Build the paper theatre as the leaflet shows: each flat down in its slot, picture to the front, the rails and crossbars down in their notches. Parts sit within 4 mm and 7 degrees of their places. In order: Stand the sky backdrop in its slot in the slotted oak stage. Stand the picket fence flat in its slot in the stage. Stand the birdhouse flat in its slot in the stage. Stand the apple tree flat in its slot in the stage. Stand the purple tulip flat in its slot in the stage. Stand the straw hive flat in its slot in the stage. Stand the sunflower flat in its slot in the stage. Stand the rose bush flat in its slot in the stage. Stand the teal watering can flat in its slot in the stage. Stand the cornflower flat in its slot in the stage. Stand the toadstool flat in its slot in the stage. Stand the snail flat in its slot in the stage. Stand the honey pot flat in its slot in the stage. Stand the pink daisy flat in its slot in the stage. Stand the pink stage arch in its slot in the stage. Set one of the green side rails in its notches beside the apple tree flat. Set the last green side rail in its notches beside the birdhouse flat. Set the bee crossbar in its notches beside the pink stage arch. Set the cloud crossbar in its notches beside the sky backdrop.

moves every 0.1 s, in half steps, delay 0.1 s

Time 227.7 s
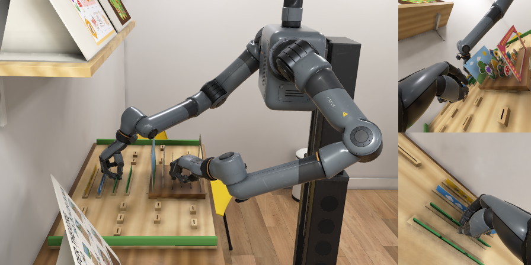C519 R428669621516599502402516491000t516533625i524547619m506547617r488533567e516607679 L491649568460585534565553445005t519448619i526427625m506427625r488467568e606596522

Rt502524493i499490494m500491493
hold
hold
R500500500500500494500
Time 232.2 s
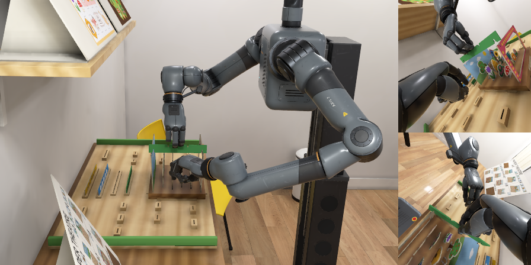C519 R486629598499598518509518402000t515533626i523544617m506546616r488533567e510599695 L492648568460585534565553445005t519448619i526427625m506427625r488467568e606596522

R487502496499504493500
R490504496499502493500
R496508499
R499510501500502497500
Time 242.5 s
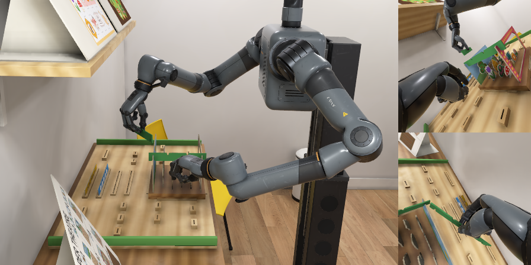C519 R451624624519597512419522445000t516534625i524547620m506548619r488533567e513600701 L491649568460585535565553445005t519448619i526427625m506427625r488467568e606596522

R541480510499466499500
R541484513499466499500
R541488516499466501500
R544492516499464501500
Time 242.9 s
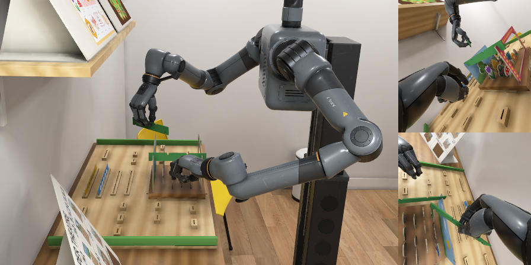C519 R460620626515598515436521426000t516534625i524547620m506548619r488533567e516600706 L491649568460585535565553445005t519448619i526427625m506427625r488467568e606596522

R542496520497466500500
R541498521499466499500
R538502524500466500500
R537508528499466501500
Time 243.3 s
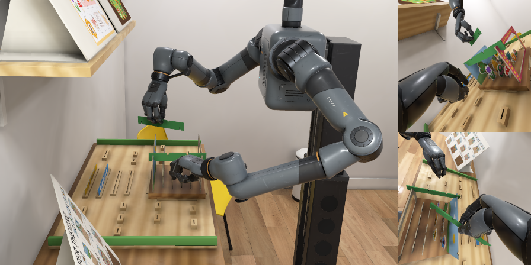C519 R469619630509598517458519412000t516534625i524547620m506548619r488533567e520600713 L491648568460585534565553445005t519448619i526427625m506427625r488467568e606596522

R534510531497464500500
R531512534499464499500
R527514535500466500500
R524518535499466501500
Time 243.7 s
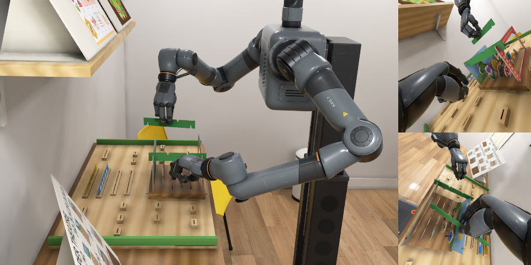C519 R476621637503598518483518403000t516534625i524547620m506548619r488533567e525600720 L491648568460585534565553445005t519448619i526427625m506427625r488467568e606596522

R523522534499468501500
R520522534500474500500
R517520531501486499500
R513518524
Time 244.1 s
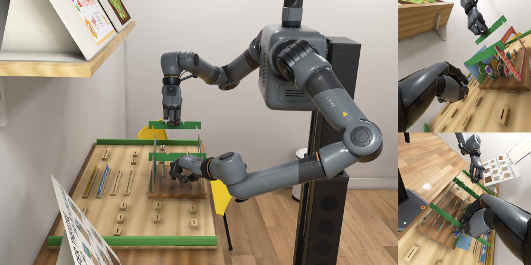C519 R481625644498598518505518402000t516534625i524547620m506548619r488533567e531599726 L491649568460585534565553445005t519448619i526427625m506427625r488467568e606596522

R507510513
R503502506500500500500
R500500500 L500500500
hold
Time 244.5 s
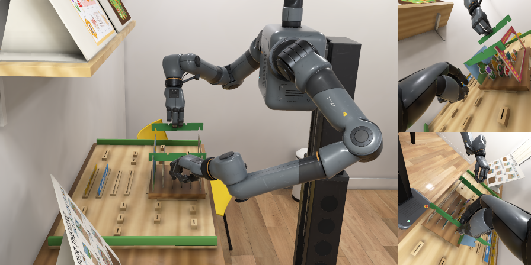C519 R483628648498598518507518402000t516534625i524547620m506548619r488533567e534599729 L491648568460585534565553445005t519448619i526427625m506427625r488467568e606596522

hold
hold
R500502500
R500506500501500501500
R500510500
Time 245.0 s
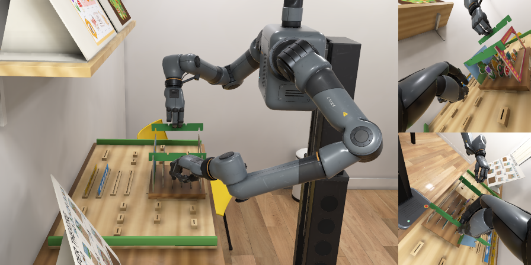C519 R483628648498598518507518402000t516534625i524547620m506548619r488533567e534599729 L491648568460585534565553445005t519448619i526427625m506427625r488467568e606596522

R501512501503500503500
R500512503503500503500
R499510501504500501500
R500510500
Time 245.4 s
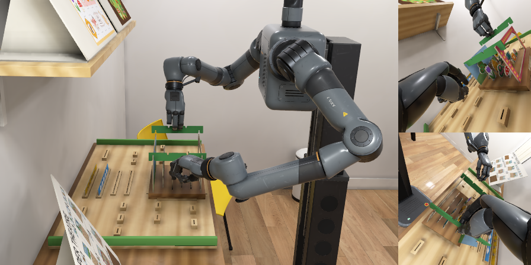C519 R483631648496598520507520402000t516534625i524547620m506548619r488533567e535600729 L491648568460585534565553445005t519448619i526427625m506427625r488467568e606596522

R500512500501500501500
R500512500
R500512500
R500512500
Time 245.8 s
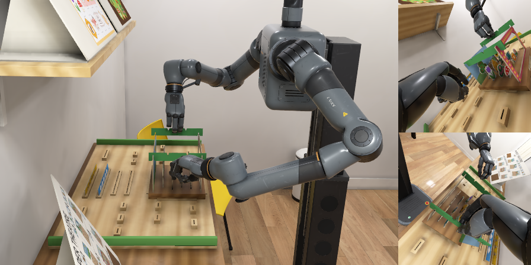C519 R483633648495598521507521403000t516534625i524547620m506548619r488533567e535600729 L491649568460585534565553445005t519448619i526427625m506427625r488467568e606596522

R500510500
R500510500
R500510500
R503510500
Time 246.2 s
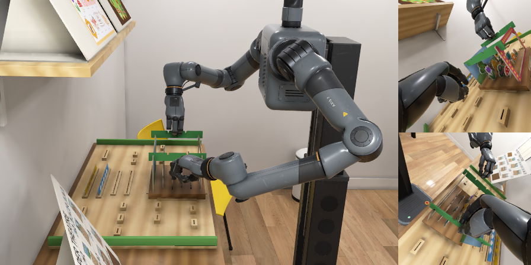C519 R482636648495598521507521403000t516534625i524547620m506548619r488533567e535601728 L491649568460585534565553445005t519448619i526427625m506427625r488467568e606596522

R503510500
R501510501
R500508500
R500506500
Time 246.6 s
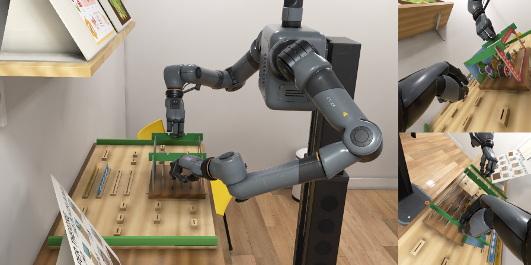C519 R483638648495598521507521403000t516534625i524547620m506548619r488533567e536601728 L491648568460585534565553445005t519448619i526427625m506427625r488467568e606596522

hold
hold
Rt501490499i501510504m500510505
R500502500t503492499i501511505m500511506
Rt504491499i501511505
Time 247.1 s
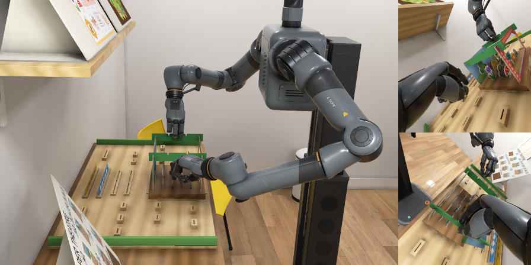C519 R483638648495598521507521403004t517531624i524551622m506552621r488533567e536601728 L492648568460585534565553445005t519448619i526427625m506427625r488467568e606596522

Rt501493500i501509502m500510503
Rt498500500i500505500m500505501
Rt498503500i500502500m500502500
Rt499505500
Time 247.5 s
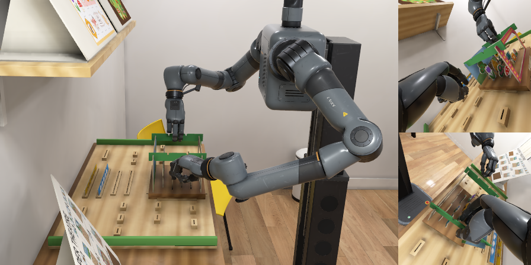C519 R483638648495598521507521403021t518525624i525562625m506563625r488533567e537601728 L491648568460585534565553445005t519448619i526427625m506427625r488467568e606596522

hold
hold
hold
R501478501492508503500 L480498508499496496500
R501458504484518504500 L456494521497490492500
